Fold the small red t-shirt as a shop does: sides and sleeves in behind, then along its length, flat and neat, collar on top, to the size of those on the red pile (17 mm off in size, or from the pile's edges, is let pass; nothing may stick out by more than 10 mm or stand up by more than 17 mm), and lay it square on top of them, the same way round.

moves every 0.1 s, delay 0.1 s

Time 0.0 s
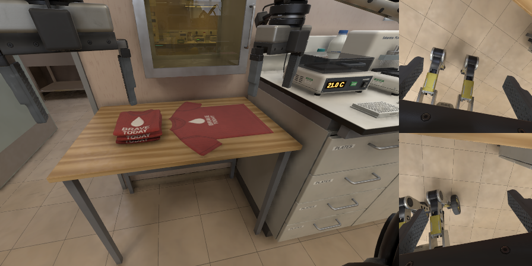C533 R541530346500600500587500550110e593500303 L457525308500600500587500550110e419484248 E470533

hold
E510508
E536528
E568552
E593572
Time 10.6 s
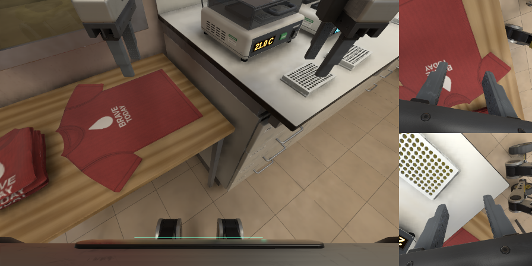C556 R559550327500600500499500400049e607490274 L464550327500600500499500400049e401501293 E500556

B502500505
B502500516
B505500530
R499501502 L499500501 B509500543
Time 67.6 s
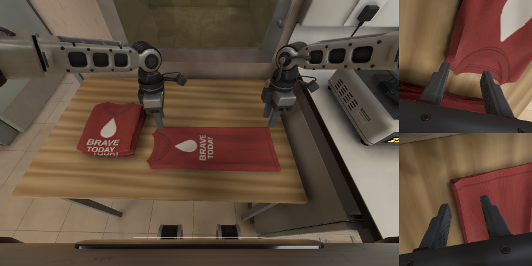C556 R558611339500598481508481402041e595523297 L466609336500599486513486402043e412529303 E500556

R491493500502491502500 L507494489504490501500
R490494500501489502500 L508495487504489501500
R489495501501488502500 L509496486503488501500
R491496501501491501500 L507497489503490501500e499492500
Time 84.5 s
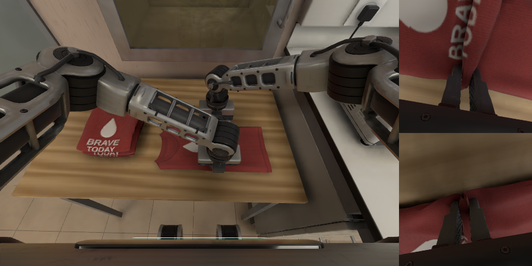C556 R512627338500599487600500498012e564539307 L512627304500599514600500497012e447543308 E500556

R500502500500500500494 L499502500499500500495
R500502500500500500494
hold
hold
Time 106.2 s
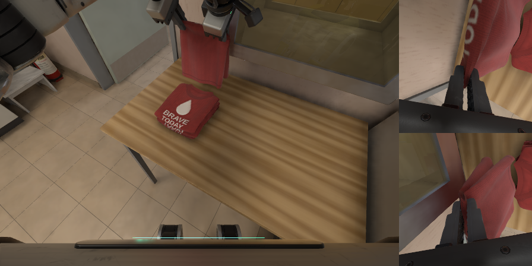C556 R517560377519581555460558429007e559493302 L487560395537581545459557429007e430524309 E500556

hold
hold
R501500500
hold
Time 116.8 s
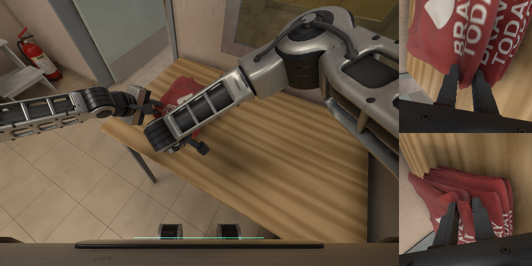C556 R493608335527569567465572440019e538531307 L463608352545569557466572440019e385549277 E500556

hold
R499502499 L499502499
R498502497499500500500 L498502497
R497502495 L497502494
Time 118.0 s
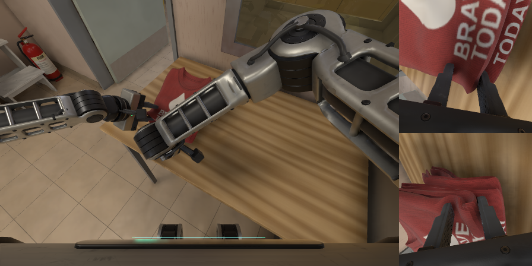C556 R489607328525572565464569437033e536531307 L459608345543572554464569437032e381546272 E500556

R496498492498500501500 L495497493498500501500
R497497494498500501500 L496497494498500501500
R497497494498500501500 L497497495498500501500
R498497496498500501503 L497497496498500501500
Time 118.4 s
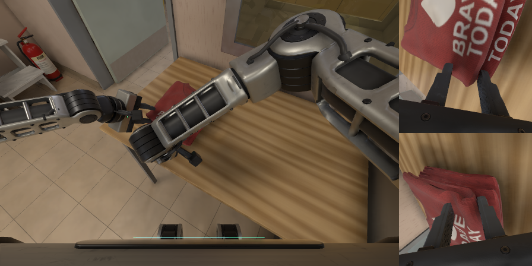C556 R488606325524574563463567435034e536531307 L457606342542575552463566435035e380544271 E500556

R501495496498499500500 L496496499498500501500
R505493495497497500500 L494495501498500501504
R507492494496496499503 L492493503497500501500
R508491493496495499505 L492493504496500502503
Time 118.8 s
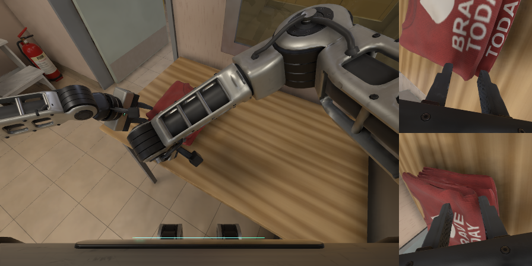C556 R489604322522577560465564431040e539528307 L455604342541577549462563433039e379542270 E500556

R509490492495495499500 L492492504496501502500
R510490492495495498504 L491491504496501502503
R510489491495494498500 L490490505495500502500
R510488491494493498503 L490491506495500502503
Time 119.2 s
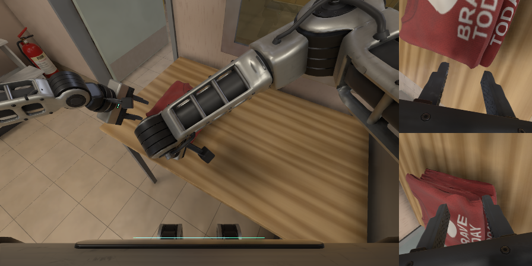C556 R493600319519580556472559424046e545524309 L451601344539581544459558429045e379539271 E500556

R512489491493493498500 L490491507495500502500
R512489491493493498504 L490491507495501502504
R513489490493493498500 L491492508494501502500
R513489490494493498503 L491493509494500502504
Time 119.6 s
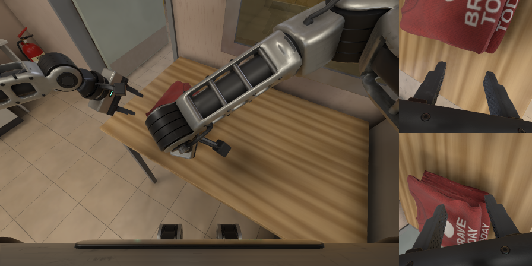C556 R498595315515585550483552416053e553519309 L447597347537585537457551425052e380537274 E500556

R514490490493493498500 L492493510494500503500
R514491491493493498504 L493494510494500503503
R514491491493492498500 L494495512495500503500
R514492491493492498504 L495497513495500503504
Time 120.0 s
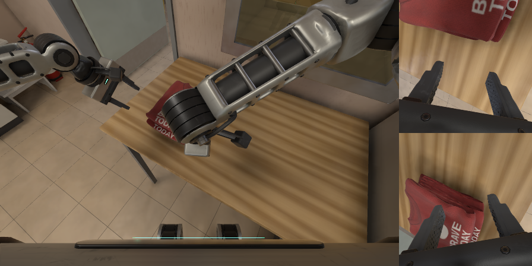C556 R504590310513590543494544410060e562515308 L443594351533590529455542421059e383536278 E500556

R515493492493493498500 L496497513494501502500
R515494492493493498503 L496498514494500502504
R515495493493493498500 L497499514494500503500
R515496493493493498503 L498500515495500503503
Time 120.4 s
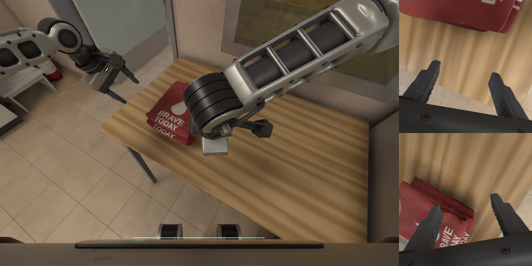C556 R510587307511593534505534406067e571512306 L442593357530593521454533418067e388535285 E500556

R514496493494493498500 L500501515495500502500
R513496494494493498503 L500501514495500502500
R513497495494494498500 L500501514496500502500e517497516
R513498495494494498500 L500502514496501502505e517496514
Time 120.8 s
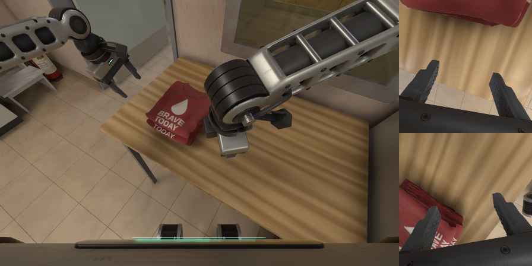C556 R516585304510596526516525404073e579511303 L441593363527595513452525416070e396535292 E500556

R512498495495495498500 L500502513496501502500
R510498496496495499504 L501502512496500502500
R509498496496496499500 L501501511497500502500
R508499497496497499500e508497496 L501501509498500501500
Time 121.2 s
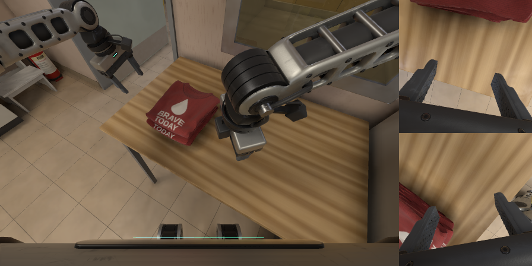C556 R521584302510597520524517405077e584510301 L442594369524597507451519415075e404534298 E500556

R505499498498498499500e504495497 L500501505
hold
hold
hold
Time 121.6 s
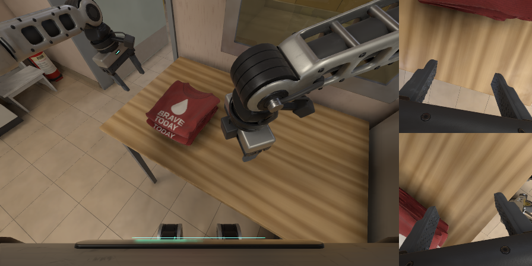C556 R523584301511598518527515405077e585509300 L442594371524597506451517415075e405534299 E500556

hold
hold
R499501500
hold
hold
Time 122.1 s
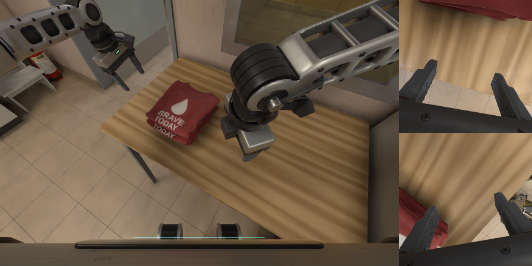C556 R523584301511598518527515405077e585509300 L442594371524597506451518415075e405534299 E500556

hold
R500499501500496500500 L500499499499499501503
R501499502499492500503 L500498497499497501504
R502499503499490500500 L501497496499496500500
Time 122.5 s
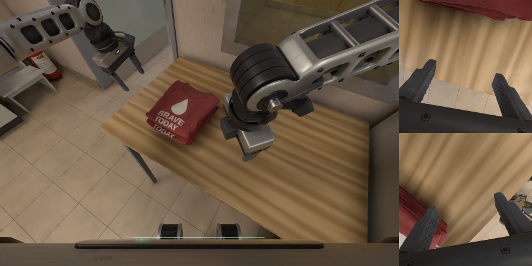C556 R523584301510598518532514406079e586509300 L442593370523597506452516414079e405534299 E500556

R502499503499489499500 L500497496499496500500
R501498503500488499500 L501496496499496501500
R501498504500488499503 L500496495499496501503
R502498504499487499500 L501496495499495501500
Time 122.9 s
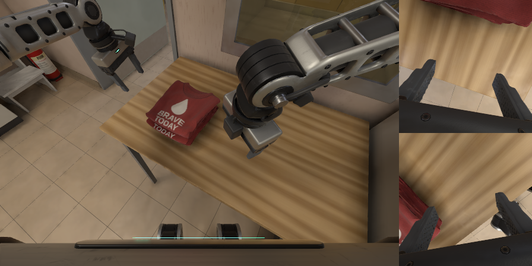C556 R523583303508598519548513413083e588508299 L442592368522597506458515411082e403533298 E500556

R502498505499485499500 L501496495499495501500
R502498505499484499500 L501495494499495501500
R502498505499484499504 L500495494499494500504
R501498505499484499500 L500495494498494500500
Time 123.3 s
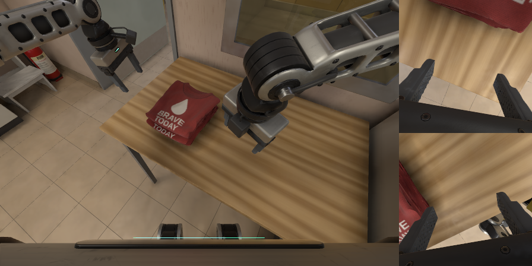C556 R524582305505598519568511427087e591508297 L442590366520598506465513407086e401532297 E500556

R501498506499483499500 L501495493498494501503
R502498506499482499500 L501495493499494501500
R502498506498482499504e505498496 L501495493499494501500
R501497507498482499500e505496496 L501495493498494501500
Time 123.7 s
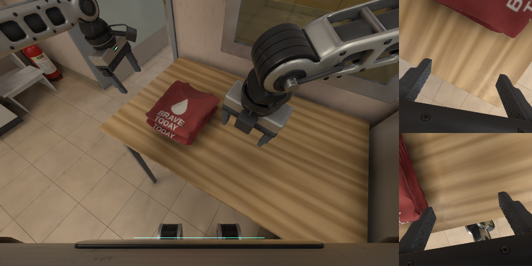C556 R525581308501598518585508447091e594508295 L443588363518598506474511404089e399531296 E500556

R500498508499482499503 L501495493498493501504
R500498508499481499500 L501495493499493501500
R500497508499481499500 L501494493499494501500
R500497509499481499500 L501494492498494501500
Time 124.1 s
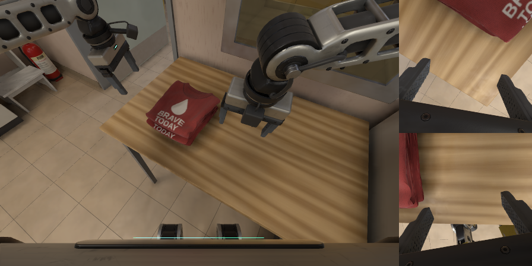C556 R525580311498599516596506473094e596508294 L443585360516599506484508402093e397529294 E500556

R500498509499481499504 L501495493498493501505
R499498510499481499500 L501495493498493501500
R499498510499481499500 L501494493499493501500
R499498511499482498500 L501494493499494501500e496492497
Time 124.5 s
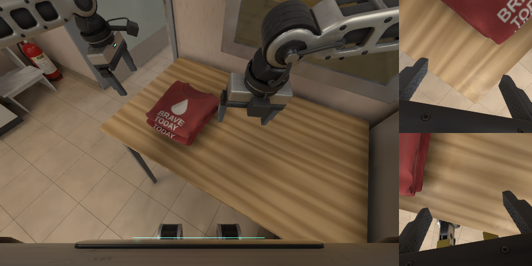C556 R525579315495599513600505501098e596509293 L444583356514599505494506400098e396528293 E500556

R499498511499482498505 L501495493498494501504e497494497
R498498511498482499500 L501495493498494501500e497497497
R498498511499482499500 L501495493499494500500e497498498
R498498511499483499500 L500496493499494501500
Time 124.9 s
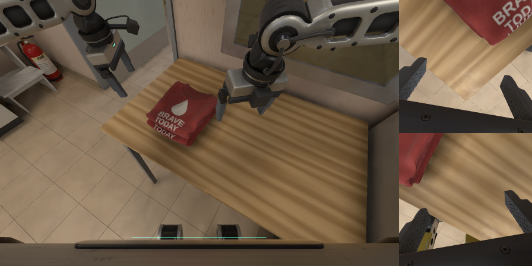C556 R524579320494599510596503528103e595510295 L444581353512599504503504400102e395527292 E500556

R498497511499484499503 L500495494498494501504
R498498510499485499500 L501495494498495501500
R498499510499485499500 L501496494499495500500
R498498509499486499500 L500496494499495500500
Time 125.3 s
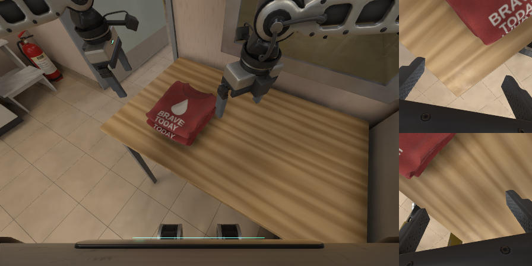C556 R523578325494600506587502550106e593510296 L444579350511599503512502401106e394525292 E500556

R498498509500487500503 L500496495499495501500
R498498509500488500500 L501496496499496501500
R498499508499489499500 L501497496499496501504
R498499507499490499500e494497503 L501497496499496500500
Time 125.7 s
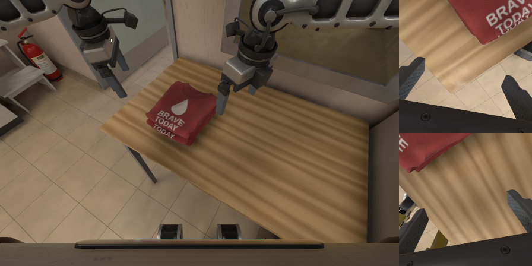C556 R522577329494600504576502565109e591511297 L444577348510600503518501402110e393525291 E500556

R499499506500491500500 L500498496499497500500
R500499504500495500500 L500498498
hold
hold
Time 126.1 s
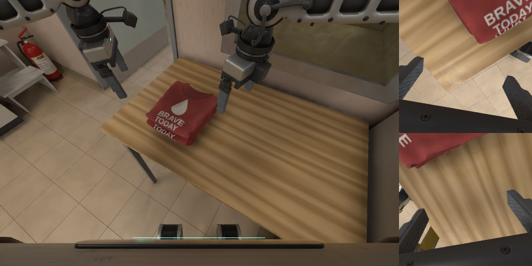C556 R522577330494600503570502571109e590511298 L444577348509600502521500402110e393524291 E500556

hold
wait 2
Re499495501 L502502496500497500500e499496499
L504504493500494501500
L505505491500493501500
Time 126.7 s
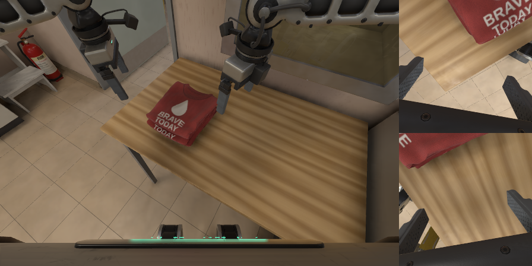C556 R522579330493600503570502571109e590511298 L445579346509600502525500403110e393525291 E500556

L506506490499492501500
L507506490499491501500
L508507489499491501500
L508507488499491501500
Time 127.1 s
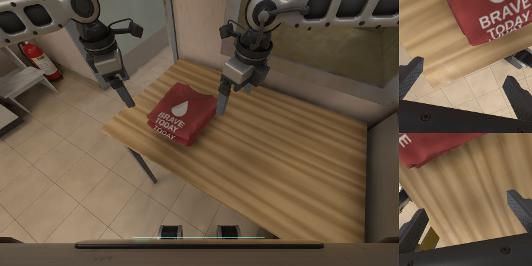C556 R522579330494600503570502571109e590511298 L448582342507600502537500407110e392526291 E500556

L508508488499490501500
L508510488499490501500
L508511488499490501500
L509511488499490501500
